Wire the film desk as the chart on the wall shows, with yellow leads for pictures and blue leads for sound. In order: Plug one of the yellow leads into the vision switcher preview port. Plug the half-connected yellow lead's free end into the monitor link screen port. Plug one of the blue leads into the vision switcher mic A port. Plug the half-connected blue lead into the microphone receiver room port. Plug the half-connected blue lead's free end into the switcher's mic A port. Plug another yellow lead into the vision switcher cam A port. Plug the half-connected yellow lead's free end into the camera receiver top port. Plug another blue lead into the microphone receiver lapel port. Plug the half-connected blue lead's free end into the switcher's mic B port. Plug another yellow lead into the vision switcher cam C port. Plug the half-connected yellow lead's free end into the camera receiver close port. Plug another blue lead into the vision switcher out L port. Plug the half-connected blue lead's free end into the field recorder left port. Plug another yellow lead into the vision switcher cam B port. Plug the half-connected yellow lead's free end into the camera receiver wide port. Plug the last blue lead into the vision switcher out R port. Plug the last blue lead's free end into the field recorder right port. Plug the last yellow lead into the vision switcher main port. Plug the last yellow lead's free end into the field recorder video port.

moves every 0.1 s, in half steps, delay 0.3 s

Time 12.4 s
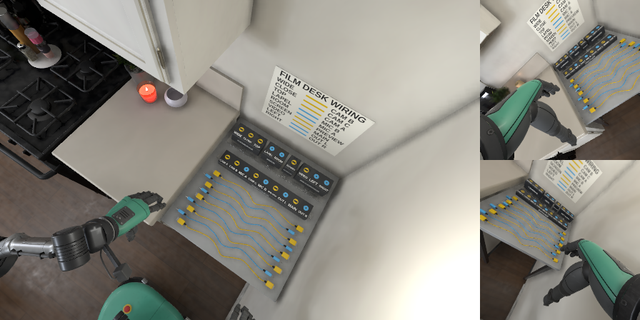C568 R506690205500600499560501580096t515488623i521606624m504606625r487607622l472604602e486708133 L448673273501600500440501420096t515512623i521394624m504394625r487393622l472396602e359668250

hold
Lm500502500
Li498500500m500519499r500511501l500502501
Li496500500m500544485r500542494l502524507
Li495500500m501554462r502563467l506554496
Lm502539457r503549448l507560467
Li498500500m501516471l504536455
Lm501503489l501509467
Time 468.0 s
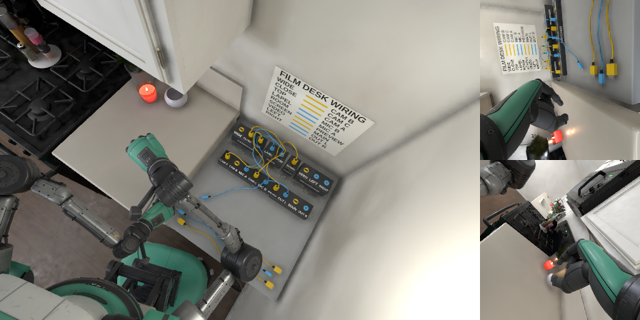C568 R447663318485590542429461559014t515527624i515567626m506544574r490540566l479539560e515687248 L446721296476567570406501467010t515471624i515436626m506456574r490460566l479461559e370652297

R555592491478512522500
R553592490478512522500
R553592490478512520500
R553594490478512520500t500501501i500499500
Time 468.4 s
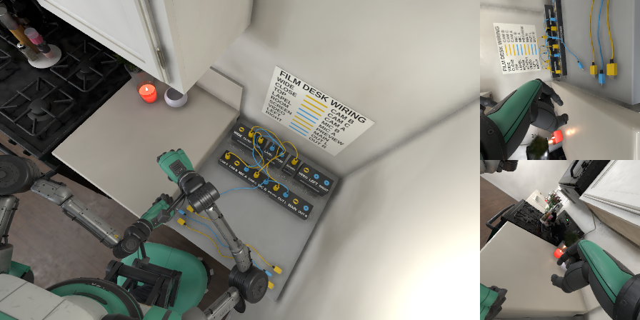C568 R458683315473592530442460571012t515528624i515566626m506544574r490540566l479539560e521701233 L446721296476567570406501467010t515471624i515436626m506456574r490460566l479461559e370652297

R553594490476512520500
R553594490476512518500t500501500
R551590490476512518500
R547588490474512518500
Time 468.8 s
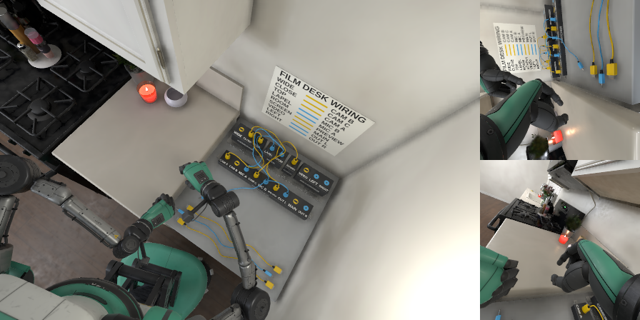C568 R469703312461590518454464581012t515528625i515565626m506544574r490540566l479539560e524709217 L446721296476567570406501467010t515471624i515436626m506456574r490460566l479461559e370652297

R543582494474512518500
R539576493474514518500
R535568495475514516500
R530562497475512514500
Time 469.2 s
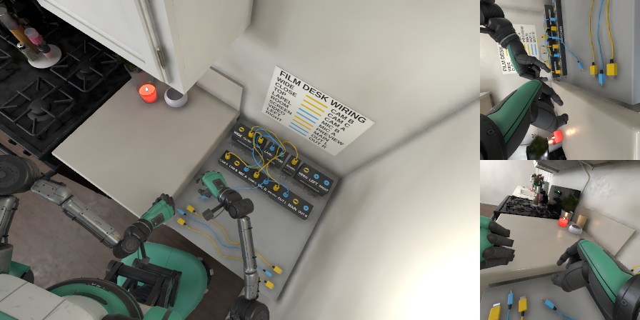C568 R479722310450586506466474591011t515529624i515565626m506544574r490540566l479539560e523713208 L446721296476567570406501467010t515471624i515436626m506456574r490460566l479461559e370652297

R524554496475510514500
R520548498477510514500
R516540497481510510500
R510530499485506507500
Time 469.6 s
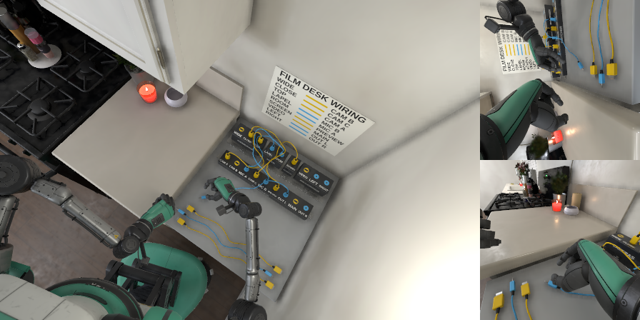C568 R486735309441581497476487596011t515529624i515565626m506544574r490540566l479539560e522715205 L446721296476567570406501467010t515471624i515436626m506456574r490460566l479461559e370652297

R506522499
R504514498
R504508498
hold
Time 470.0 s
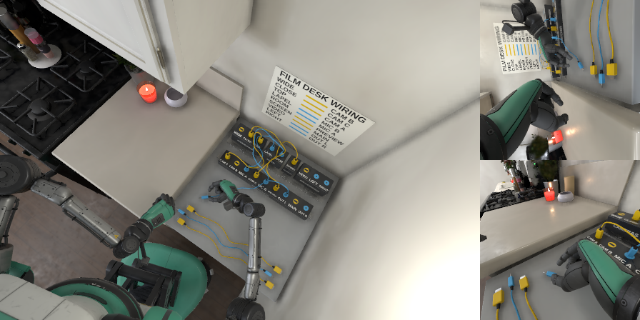C568 R489744308434574489483500599011t515529624i515565626m506544574r490540566l479539560e521716206 L446721296476567570406501467010t515471624i515436626m506456574r490460566l479461559e370652297

R500498500
hold
hold
hold
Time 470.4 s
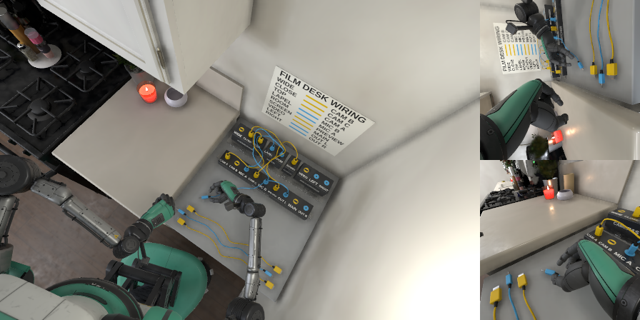C568 R490745308434574489483500599011t515529624i515565626m506544574r490540566l479539560e520717206 L446721296476567570406501467010t515471624i515436626m506456574r490460566l479461559e370652297

R492506499
R486512501500502500500
R482520500
R482524500
R486528499
